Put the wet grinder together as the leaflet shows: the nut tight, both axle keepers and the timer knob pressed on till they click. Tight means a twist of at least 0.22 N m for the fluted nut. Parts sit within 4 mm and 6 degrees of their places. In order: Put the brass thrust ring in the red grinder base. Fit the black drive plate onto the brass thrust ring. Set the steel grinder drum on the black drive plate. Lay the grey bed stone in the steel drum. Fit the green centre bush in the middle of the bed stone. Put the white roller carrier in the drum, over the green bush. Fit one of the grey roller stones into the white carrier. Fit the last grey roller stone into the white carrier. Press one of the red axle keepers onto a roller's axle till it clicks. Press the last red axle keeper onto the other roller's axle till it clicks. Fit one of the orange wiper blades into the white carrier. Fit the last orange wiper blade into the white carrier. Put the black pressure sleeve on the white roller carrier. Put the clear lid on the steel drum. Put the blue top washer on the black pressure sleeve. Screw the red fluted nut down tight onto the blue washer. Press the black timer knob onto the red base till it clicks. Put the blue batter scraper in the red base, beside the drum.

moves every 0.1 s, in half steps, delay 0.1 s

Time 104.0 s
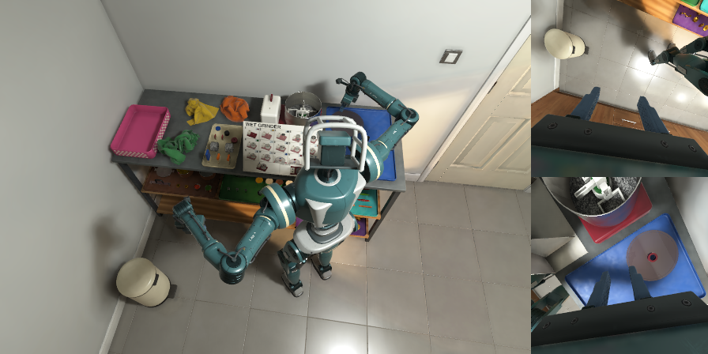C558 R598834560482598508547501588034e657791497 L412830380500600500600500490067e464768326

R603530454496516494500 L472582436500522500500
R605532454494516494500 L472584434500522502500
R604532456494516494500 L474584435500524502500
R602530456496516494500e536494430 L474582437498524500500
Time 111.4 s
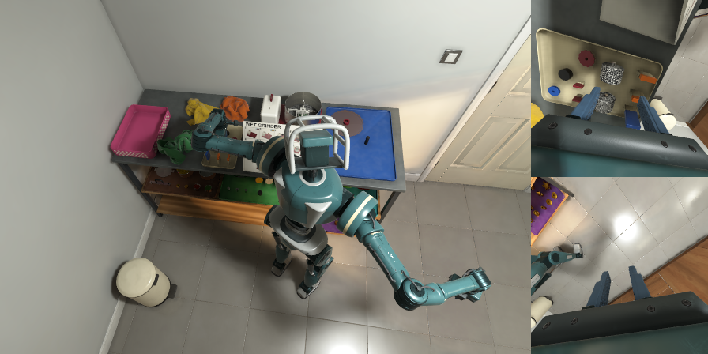C558 R681860324500600500580500440034e610786308 L428865535500600500490500400067e421776468

hold
hold
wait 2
L507522507500502500500
L513546513500504500500
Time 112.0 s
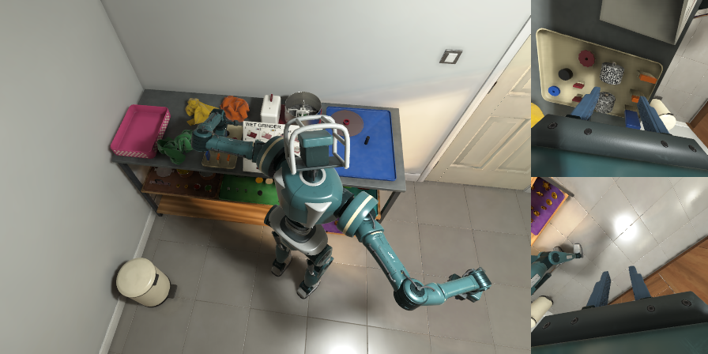C558 R681860324500600500580500440034e610786308 L428865535500600500490500400067e421776468

L516558518
L515550516500504500500
L509530509
L504510502
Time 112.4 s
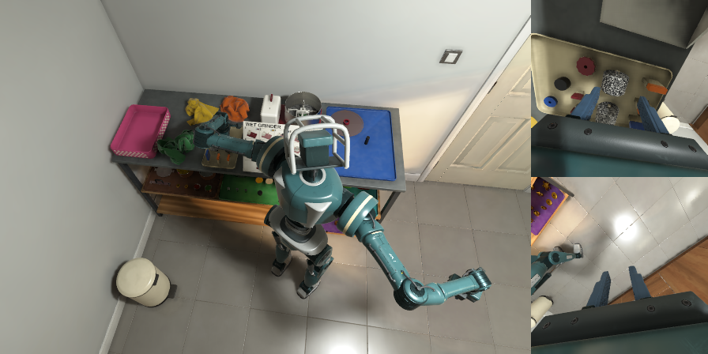C558 R681860324500600500580500440034e610786308 L431875539500600500488500401067e422780475

hold
hold
L503512508
L507526515
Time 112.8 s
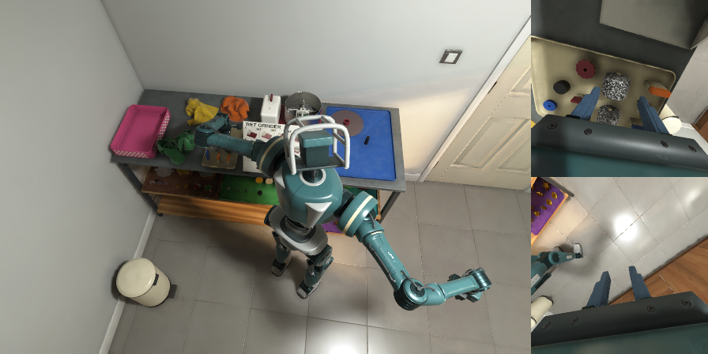C558 R681860324500600501580500440034e610786308 L432876539500600500487500401067e422780476

L505538513
L502544504
L498544500
L500540500
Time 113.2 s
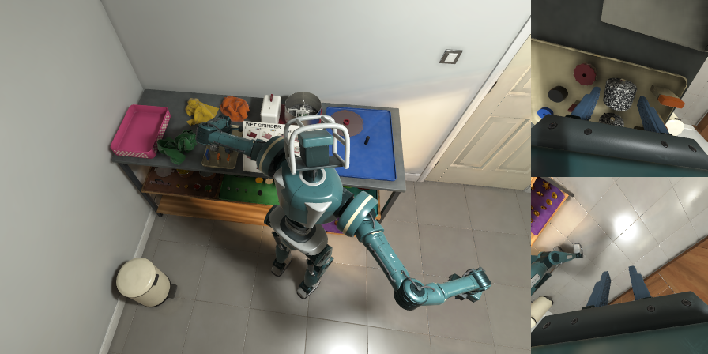C558 R681860324500600500580500440034e610786308 L433885541500600500487500401067e423783482

L500524500
hold
hold
L500498500500500500460
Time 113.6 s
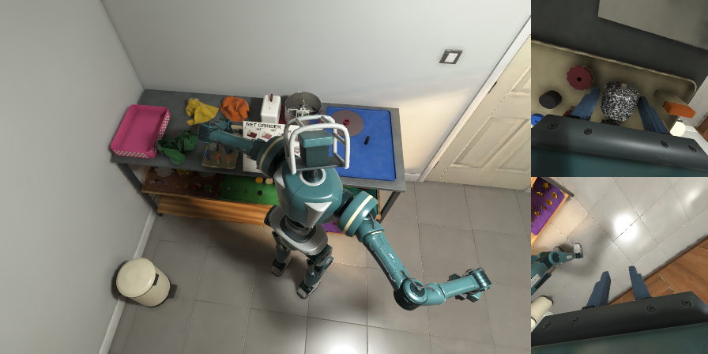C558 R681860324500600501580500440034e610786308 L433889541500600500487500401067e424784485

L500500500498500500460
L500500500498500500460
L500500500500500500460
L500500500500500500490
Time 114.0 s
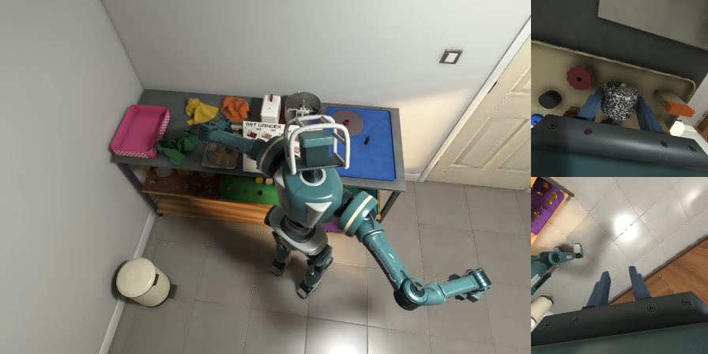C558 R681860324500600500580500440034e610786308 L433889541500600499487500401055e424784485

L500500500500500500490
L500500500500500500490
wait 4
L503478506
L507454515
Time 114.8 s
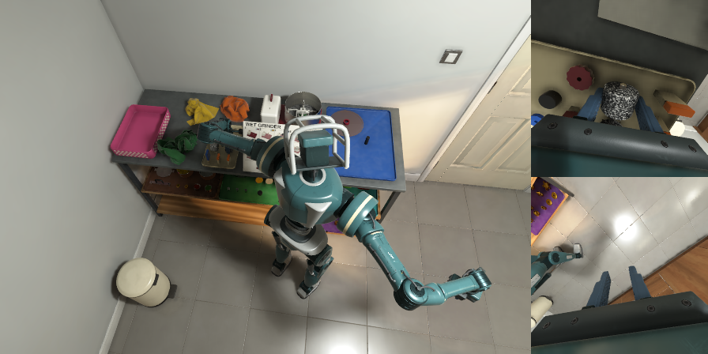C558 R681860324500600500580500440034e610786308 L433889541500600500487500401055e424784484

L516432536e497494490
L525418553
L531412567
L531412567
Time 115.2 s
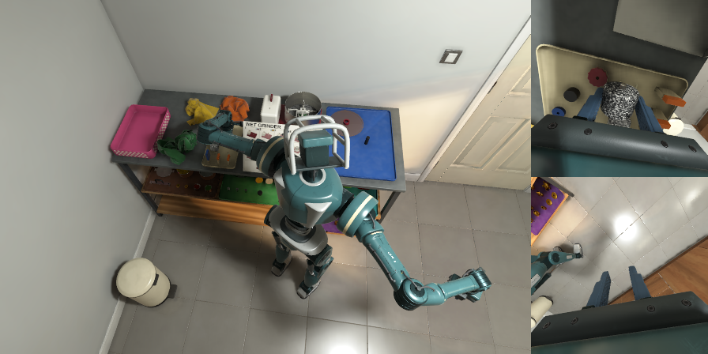C558 R681860324500600500580500440034e610786308 L435876547500600500487500401055e424783484

L531412567
L533412568
L542416565500502500500
L552422564
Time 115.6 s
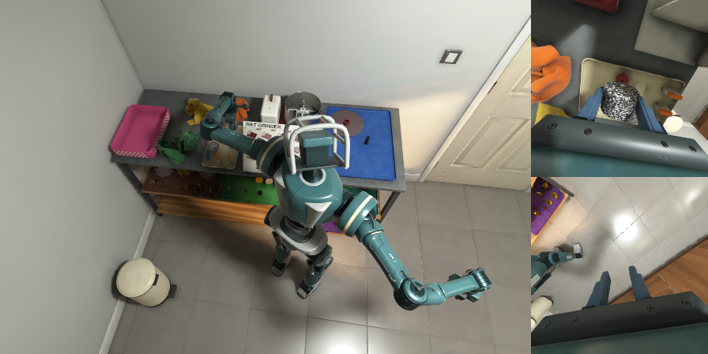C558 R681860324500600500580500440034e610786308 L443856563500600499487500401055e428784493

L566430559
L579440552
L594454542
L603466533
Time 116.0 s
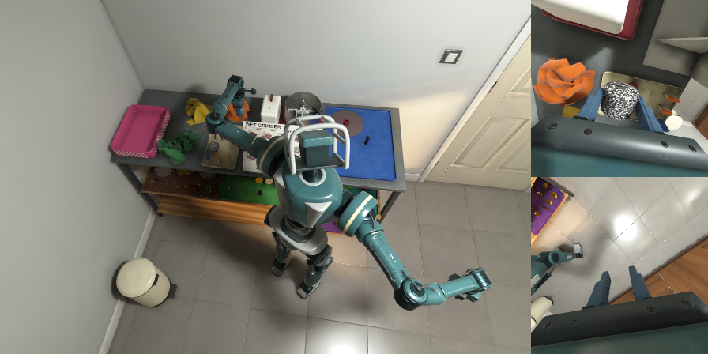C558 R681860324500600500580500440034e610786308 L455843573500600499486499401055e433786502

L610476527
L612482523502502500500
L611486519
L613486519
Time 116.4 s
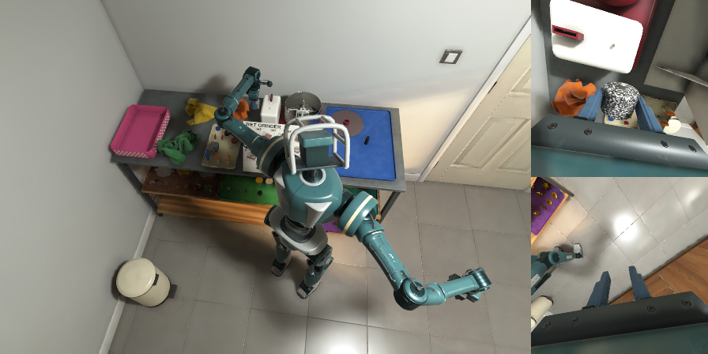C558 R681860324500600500580500440034e610786308 L480837580500600500486500401055e445791516

L613486519
L615486520e573506552
L613486519e576498546
L611486519e582498542
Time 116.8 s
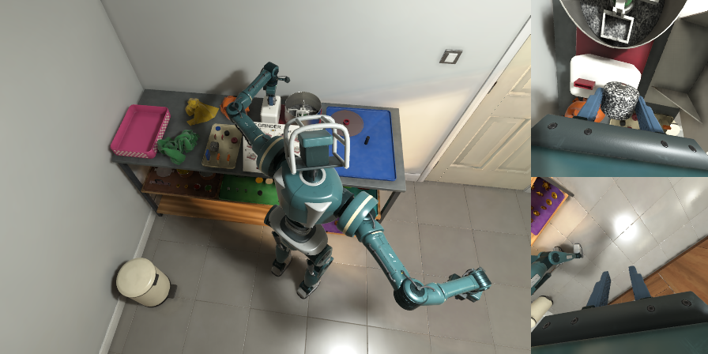C558 R681860324500600500580500440034e610786308 L500835583500600500486500401055e456793524

L611496517
L603512516500502500500
L573550511
L538582506
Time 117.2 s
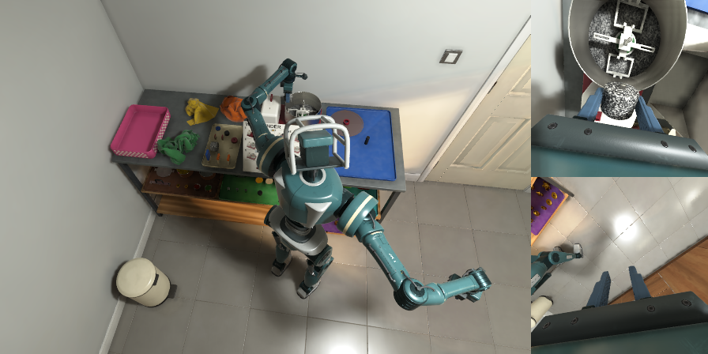C558 R681860324500600500580500440034e610786308 L523835587500600499485499401055e474793532

L510586501
L500564500
L500534500
hold
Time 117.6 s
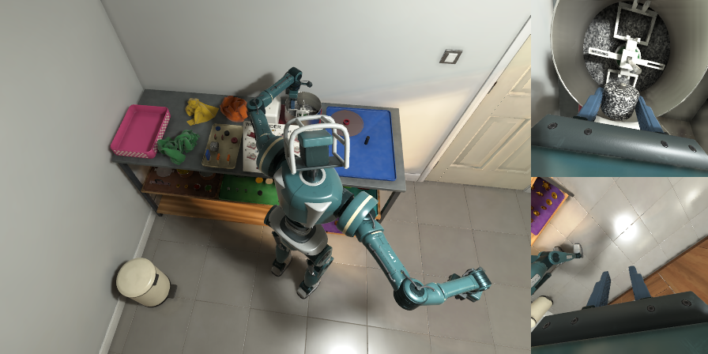C558 R681860324500600500580500440034e610786308 L528850588500600500485500401055e477799532

hold
hold
hold
L498510496
L497520494502498498500
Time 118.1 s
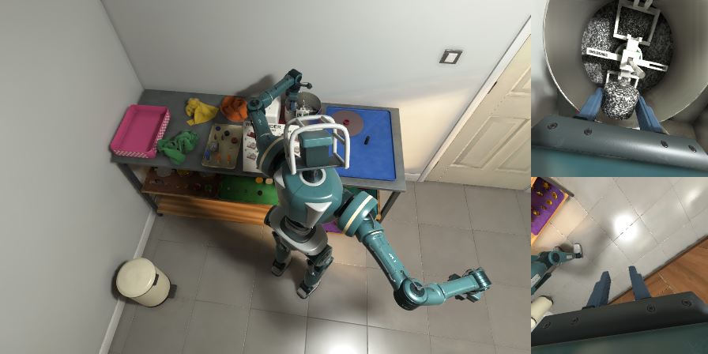C558 R681860324500600500580500440034e610786308 L528853588500600500485500401055e477800532

L497526494
L496524496500498498500
L498524498
L498522498500498500500
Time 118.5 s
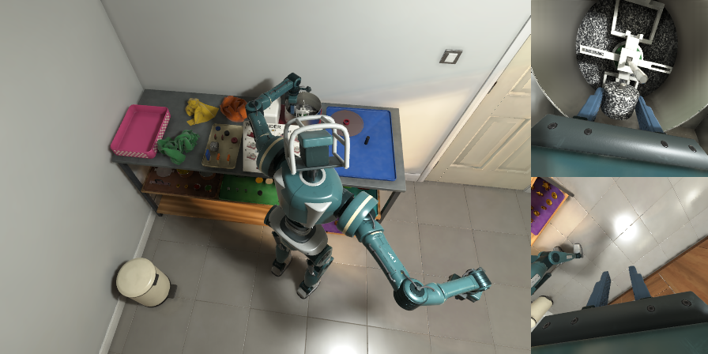C558 R681860324500600500580500440034e610786308 L527858587501600500486500401055e476802532

L500522500
L500526500
L500524500
L500522498
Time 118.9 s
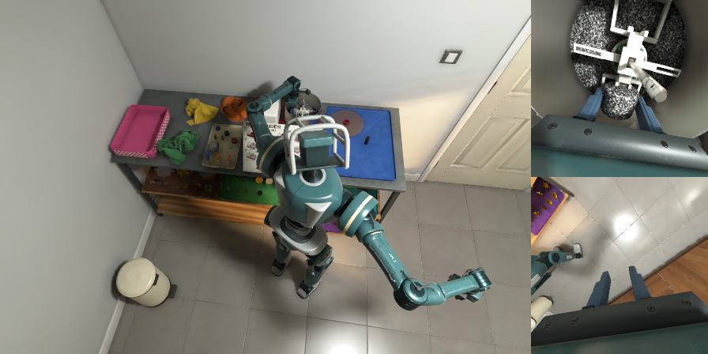C558 R681860324500600500580500440034e610786308 L527864587501600500487500401055e476804531

hold
L500502500
hold
hold
L500500500500500500510
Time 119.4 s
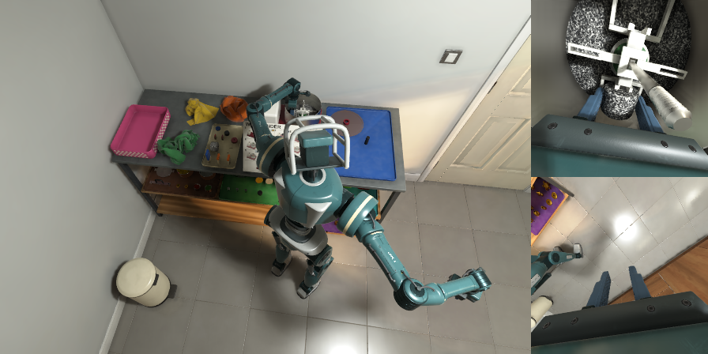C558 R681860324500600500580500440034e610786308 L527866587501600500487500401055e476804531

L500500500500500500509
hold
hold
L500496500
L500474500
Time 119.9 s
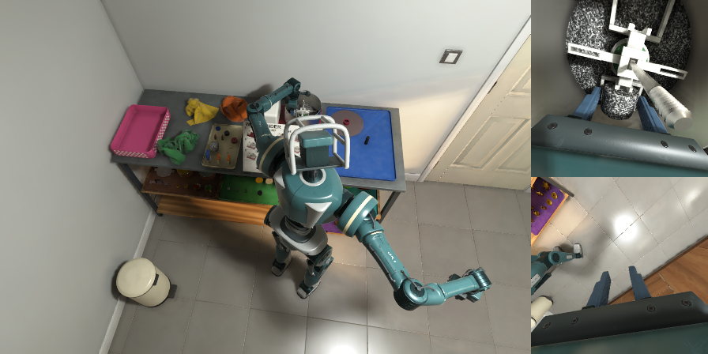C558 R681860324500600500580500440034e610786308 L527865587501600500487500401064e476804531

L500446500
L500414500e492466501
L494398499500500500503
L466404495
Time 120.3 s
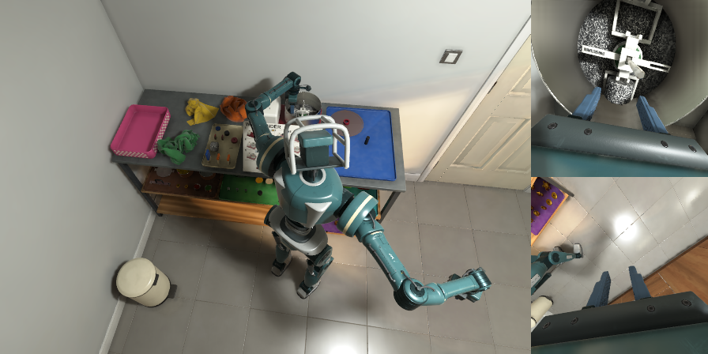C558 R681860324500600500580500440034e610786308 L527852587501600501487501401064e475801532

L433428489
L403460484
L389486483
L383502482
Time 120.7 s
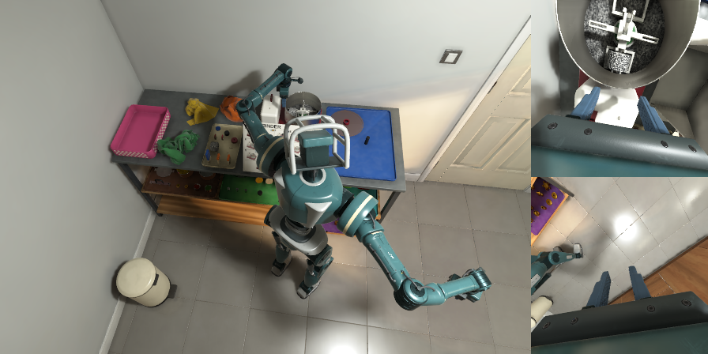C558 R681860324500600501580500441034e610786308 L509840584501600501487501401067e461794526

L383504482
L383502480
L381502480
L381502480
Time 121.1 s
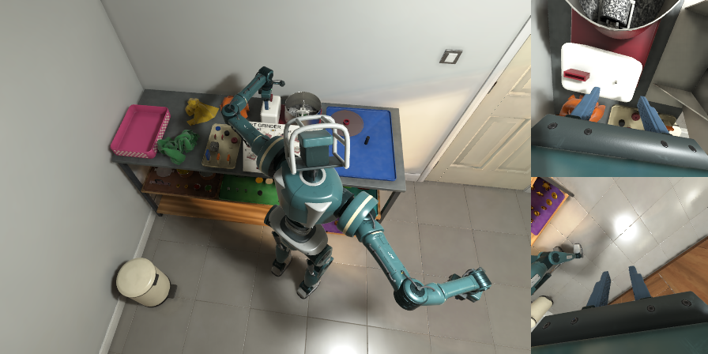C558 R681860324500600501580500440034e610786308 L488840581501600501487501401067e448792519

L381504482
L381506480
L386510476e457486449
L389520469
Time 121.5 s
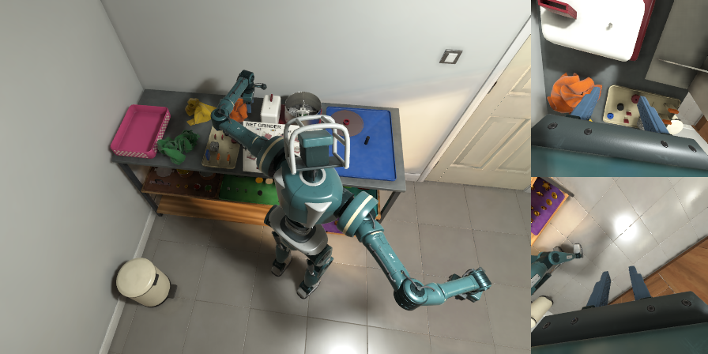C558 R681860324500600501580500440034e610786308 L464841577501600501487501401067e437787507

L391530463
L398542456
L407550450500500502500
L415558445
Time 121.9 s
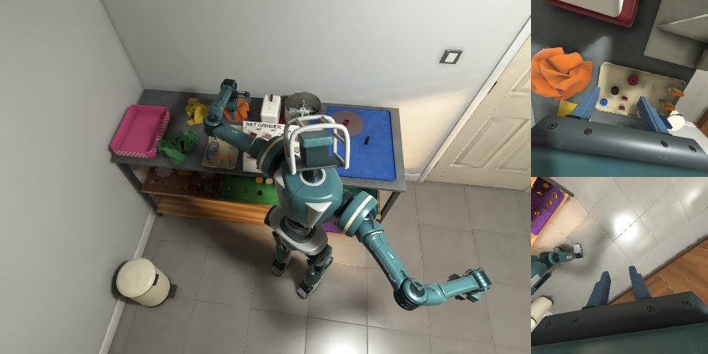C558 R681860324500600501580500440034e610786308 L442849568501600501487501401067e429784496

L421564444
L424570440
L426570440e484506462
L428570440
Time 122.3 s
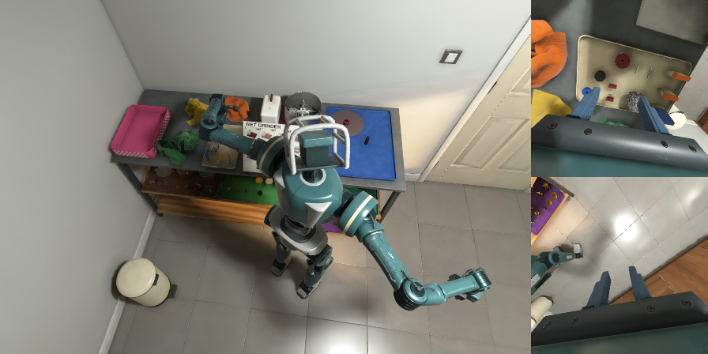C558 R681860324500600501580500440034e610786308 L423864555500600501487501401067e424782485

L429566443
L441556452
L457540466
L476522481
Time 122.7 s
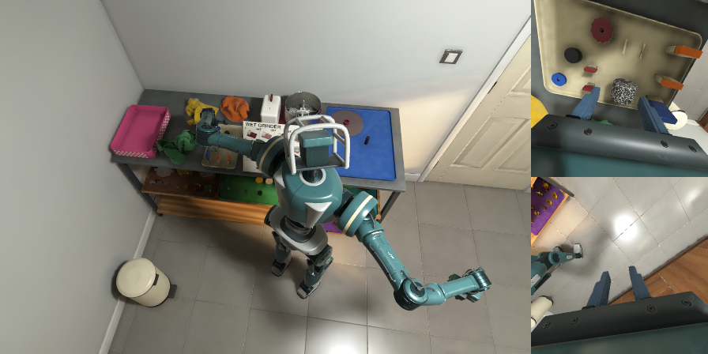C558 R681860324500600501580500440034e610786308 L412875546501600501487501401067e423784481

hold
hold
hold
L500514498498500502500
L502530498
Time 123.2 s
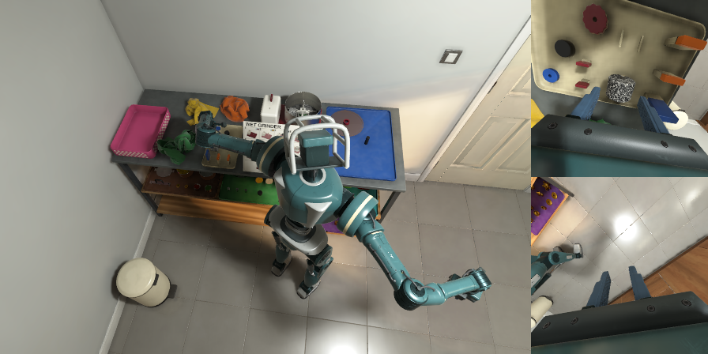C558 R681860324500600501580500440034e610786309 L410877544500600501487501401067e423785480

L502540500
L500540500
L500538498
L500532498
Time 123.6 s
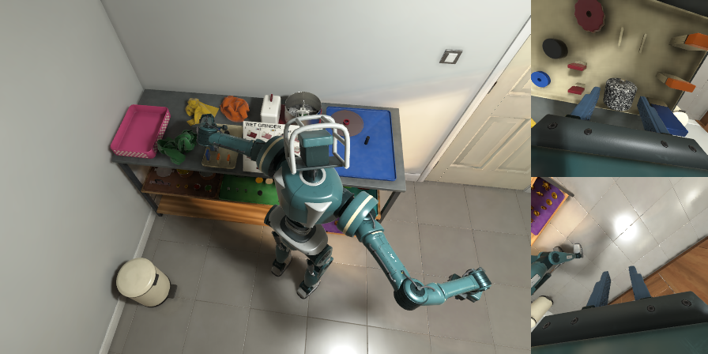C558 R681860324500600500580500440034e610786308 L410885544500600500487500401067e424788484

L502520500
hold
hold
L500498500500500500460
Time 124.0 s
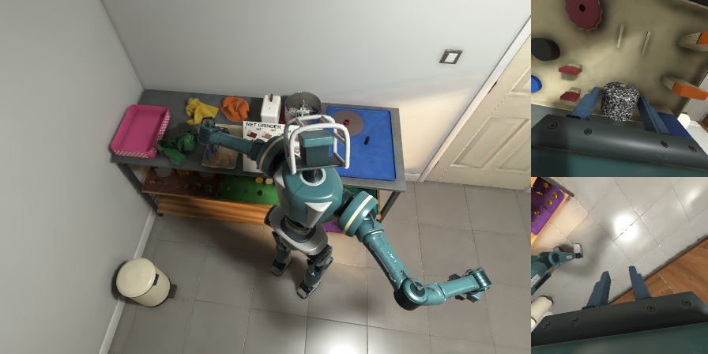C558 R681860324500600500580500440034e610786309 L410889544500600500487500401067e424789485

L500500500500500500460
L500500500500500500460
L500500500500500500460
L500500500500500500490
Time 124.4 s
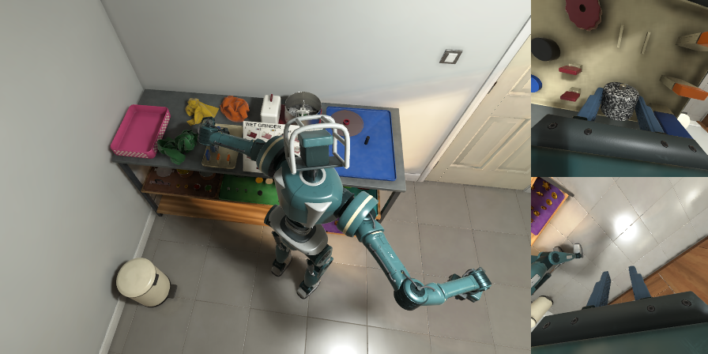C558 R681860324500600500580500440034e610786308 L410889544500600500487500401055e424789485

L500500500500500500490
L500500500500500500490
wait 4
L506478505
L517456514
L537440530
L558432546
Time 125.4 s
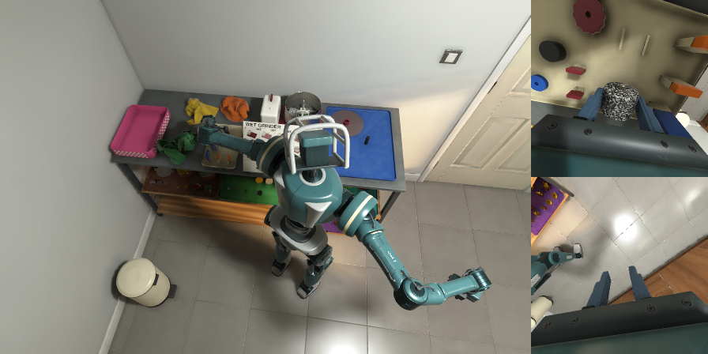C558 R681860324500600500580500440034e610786308 L413883546500600500487500401055e424786484

L569428555
L571428557
L571428557
L571428557
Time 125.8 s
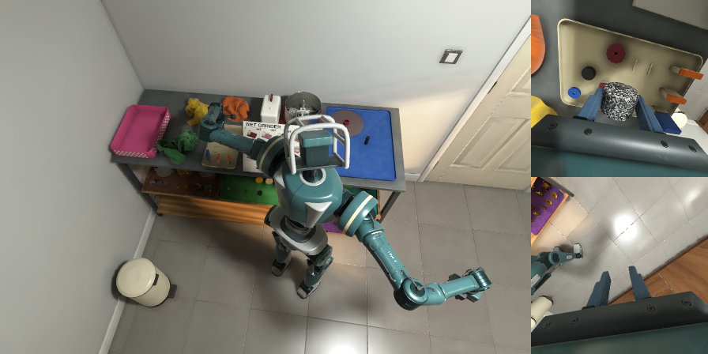C558 R681860324500600500580500440034e610786308 L426869557500600500487500401055e426784489

L575428556e516510538
L577432554e520514542
L582436548e522514542
L588442541
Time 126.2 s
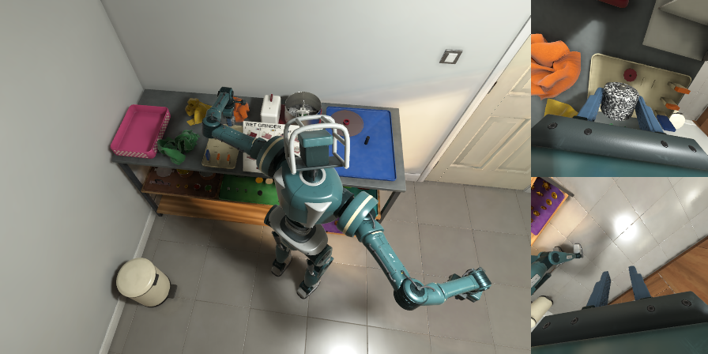C558 R681860324500600500580500440034e610786308 L442854568500600499487499401055e430786497

L597448536
L604454529
L606460521
L609466515
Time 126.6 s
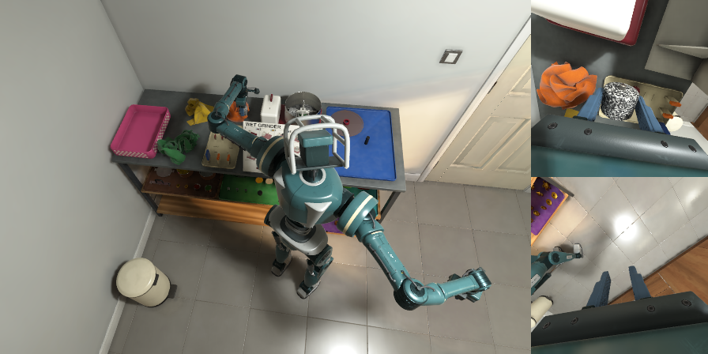C558 R681860324500600500580500440034e610786308 L462844575500600500487500401055e436788506

L611470511
L613472511
L611472511
L614472509
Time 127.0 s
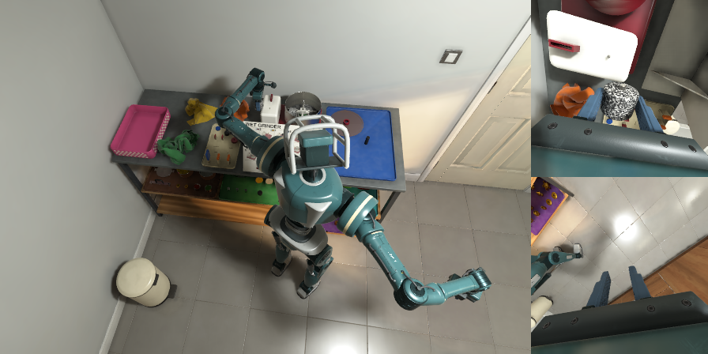C558 R681860324500600500580500440034e610786308 L482838577500600500487500401055e443790514

L614472509
L612470509
L612472509
L614472509
